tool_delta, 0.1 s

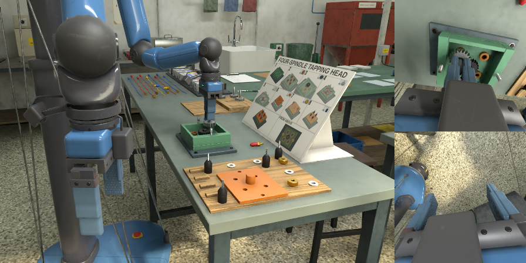R -136 259 421, 0 100 0, -4 0 -100, 94. L 42 324 1092, 0 100 0, 31 0 -95, 9. Base. Camera 415, 0 33 94, 100 0 0

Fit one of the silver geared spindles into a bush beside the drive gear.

R500500500 L500500502500500500491 B500500500
